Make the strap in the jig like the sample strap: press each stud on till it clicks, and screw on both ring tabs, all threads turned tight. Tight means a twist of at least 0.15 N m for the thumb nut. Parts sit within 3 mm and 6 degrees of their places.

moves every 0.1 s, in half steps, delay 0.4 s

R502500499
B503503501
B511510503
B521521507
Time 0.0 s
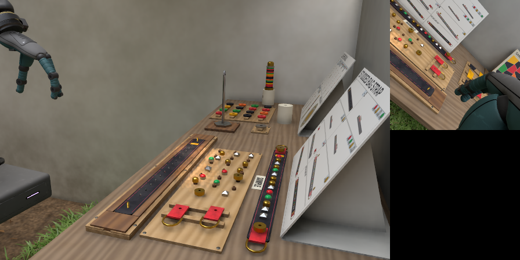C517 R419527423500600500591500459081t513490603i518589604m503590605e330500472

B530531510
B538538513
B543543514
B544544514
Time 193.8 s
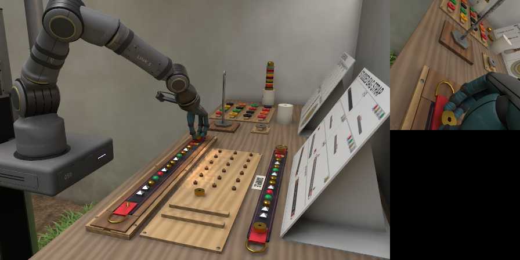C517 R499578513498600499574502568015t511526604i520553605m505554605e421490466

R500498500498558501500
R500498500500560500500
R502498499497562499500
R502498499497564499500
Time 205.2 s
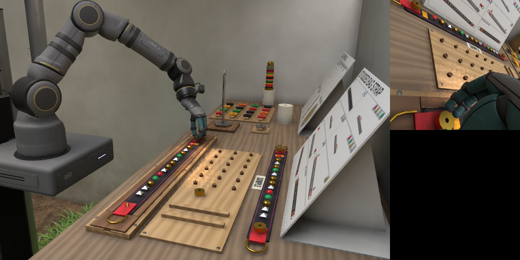C517 R499577512500600500554500416025t512520604i520558606m505558605e417491515

R501498497502420499500
R503496497502428499500
R503498497502436499500e521500422
R503496497502440499500
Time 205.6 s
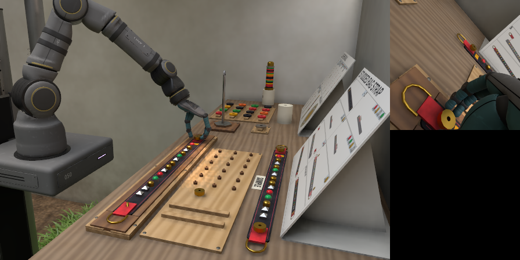C517 R499578513499600500596501473026t512520604i520558606m506559605e412484503

R503498497502434499500e528514411
R502498499503420501500
R504496499504406501500
R504492501504390501500e553562379
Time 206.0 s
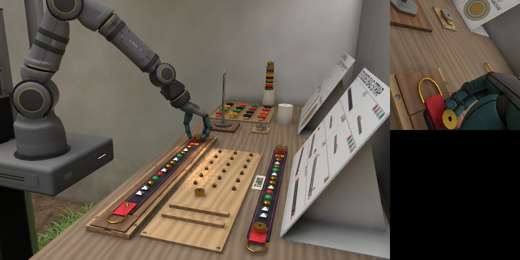C517 R499578512499600499598501518026t513520604i520558606m506559605e414482491

R506492498506378500500e562580395
R504494499504368501500
R503496497504364501500
R501498497503364501500
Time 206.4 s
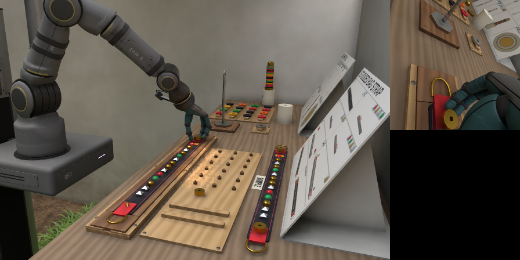C517 R499578512499600498581502558026t513520604i520558606m506559605e419486475

R501502496503364501500
R499502498501364502500
R499502498501364502500
R499502498499364503500
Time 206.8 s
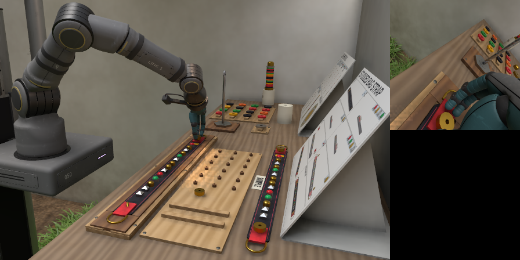C517 R499577513500600499520501598026t513520604i520558606m506559605e430500460

R499502498498368501500
R497502499497400503500
hold
hold
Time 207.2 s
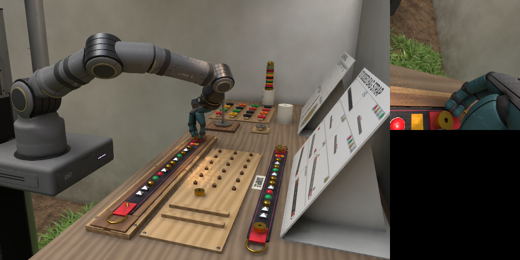C517 R500577513501600501443500583026t513520604i520558606m506559605e444516466

R497498499498496501500
R499498498
hold
hold
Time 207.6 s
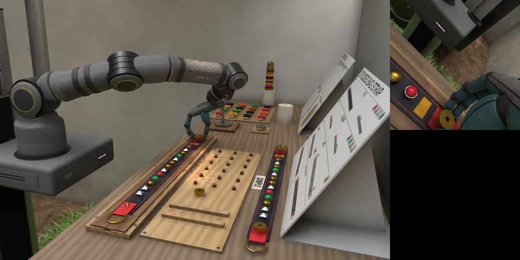C517 R500578513500600501406500534026t513520604i520558606m506559605e452525481

Rt500501500i500497499m500499500
R499500498500502500500t500504500i500494499m500496500
R499500498502504499500i500495500m500496500
R499500498502508499500t500504500i500496500m500495500
R499498498500518500500t500499500i500502500m500495500
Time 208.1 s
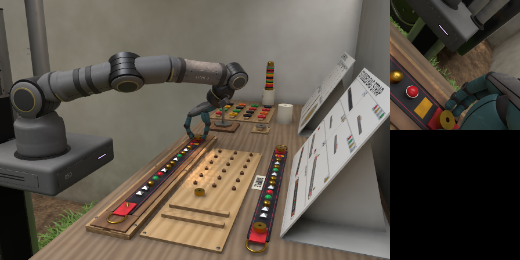C517 R500578513500600500405500532026t513520604i520558606m506559605e452526482

R499500498500536500500m500495500
R499500498500572500500t500504499i500497499m500499499
R501500497500606500500t501512497i499493498m499496497
R501498496500632500500t502519494i499490497m499493496
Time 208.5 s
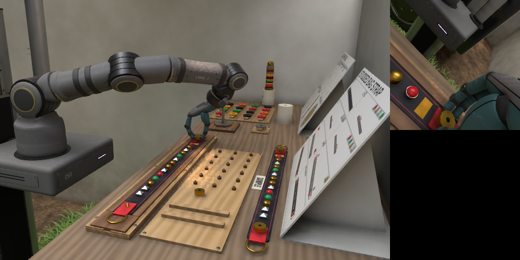C517 R499578513500600500406500534019t513523604i520554605m506555605e452525481

R499496496500642500500i499490498m499492497
R497496497502646499500
R497496499502646499500i498490497
R497498499502646499500t504516495
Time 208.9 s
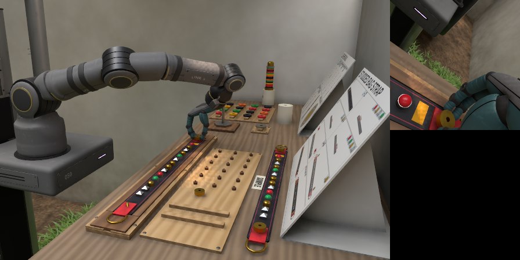C517 R500578513500600500423500564017t512524604i520554605m506553605e449520473

R499500496503644501500
R497502497502644499500
R499502496500640500500
R499498496499618498500
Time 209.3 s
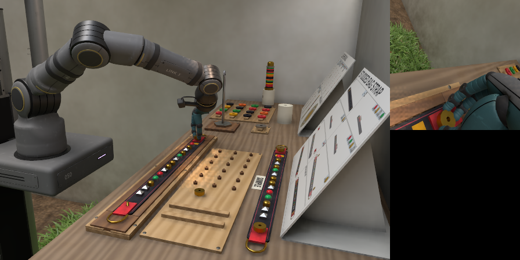C517 R500578513500600499496501600015t511525604i521553605m505552605e435505460

R499498496499590498500e457456605
R499498496501570497500
R499498498500562500500
R497498499500560500500e473490586
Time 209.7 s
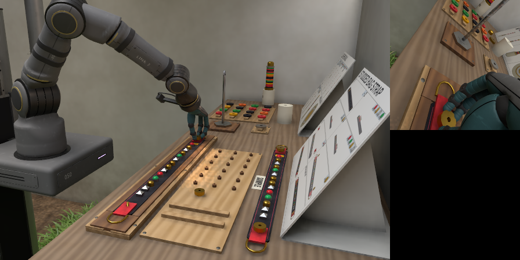C517 R499578513499600500572501570015t511525604i520552605m505552605e421489469

R497498499500562500500
R499498498499564498500e479502573
R500498500499564498500
R500498500497566499500
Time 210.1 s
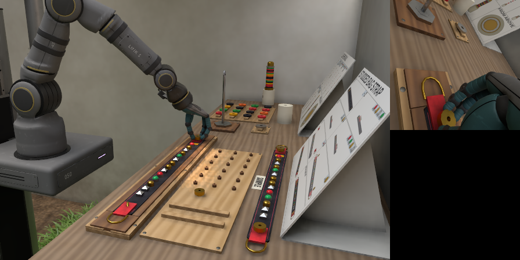C517 R499578512499600500596501528015t512525604i521553605m505552605e415483487

R500498500497584499500
R502498499498610501500
R502498499497630499500
R502498499497640499500
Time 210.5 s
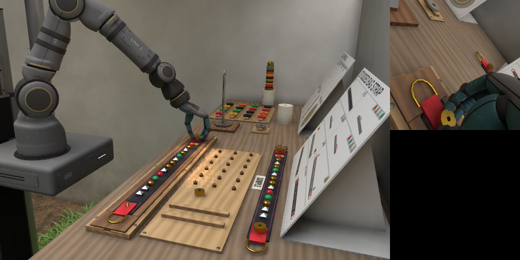C517 R499578512499600501600501492015t512525604i521553605m505552605e412483499

R500498500498644501500
R500500500498644501500
R500500500498644501500
R500500500498644501500
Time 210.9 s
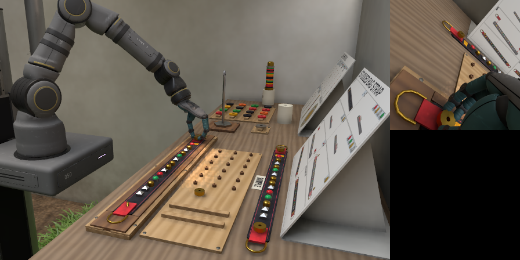C517 R499578512499600501579501439015t512525604i521553605m505552605e414487511

R500500500501644502500i498489497m500494498
R500500500501642502500
R497500499501610502500
R497500499501564502500
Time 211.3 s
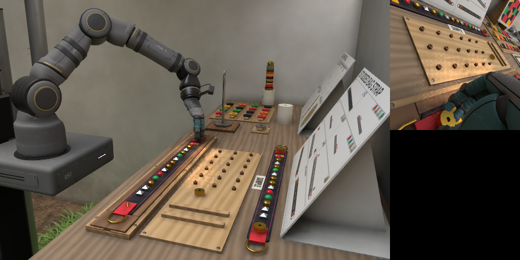C517 R499578512501600500507500400015t512525604i520553605m505552605e425499522

hold
hold
hold
R499498498501498502500t504515495i498490496
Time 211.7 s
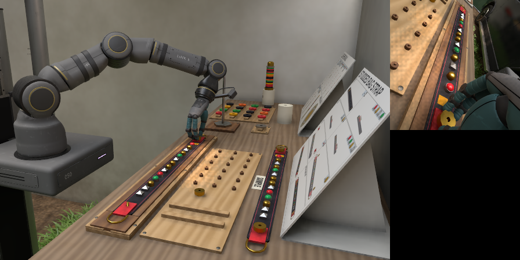C517 R499578513501600500433500426015t511525604i521553605m505553605e439515519

R499496498501488502500t502507498i499495498m500497499
R499496498500452500500t500499500i500501500m500501500e469474526
R500494500502412499500
R499494498499380498500t500499500i500502500m500502500
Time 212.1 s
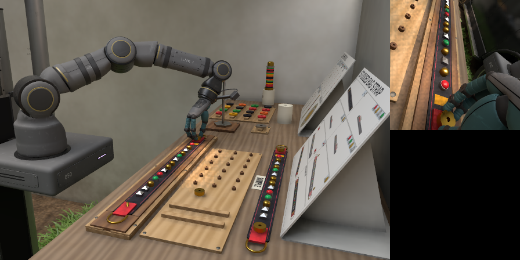C517 R499578513500600500425500434015t511525604i521553606m505552605e441517518

R499494498500368500500t500498500i500502500m500502500
R499496498500362500500t500496500i500503500m500504500
R497496499500362500500
R497498499499362498500t500499500i500503500
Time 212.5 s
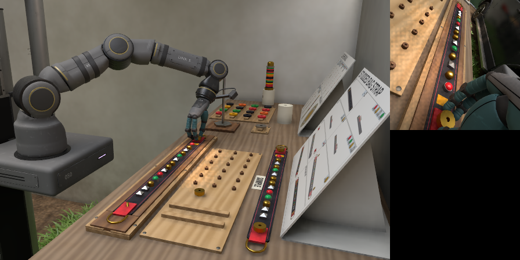C517 R499578513500600500442500419018t512523604i521554606m505554605e437514521

R497498499499362498500i499501500
R500500500500364500500
R498500501500366500500t501500501
R497500499502378499500m501500500
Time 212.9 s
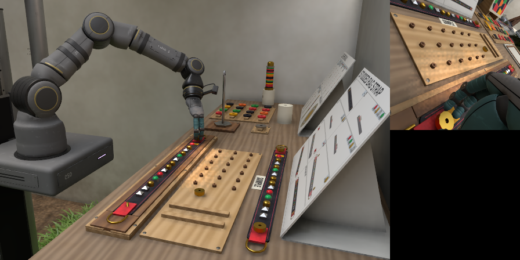C517 R499577512500600501516501401025t512520604i521557606m505557605e422498522

R497500499502392499500t501500500
R499498498502406499500
R503498497502420499500
R503496497501430497500
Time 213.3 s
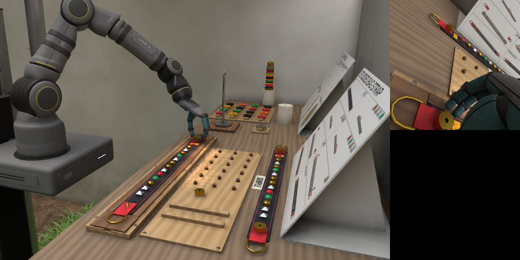C517 R499577512499600500582501443026t512520604i520559606m505558605e413487511

R502496495502438499500e521498421
R501496497502440499500
R501498497503434501500e527512414
R502498499503418501500
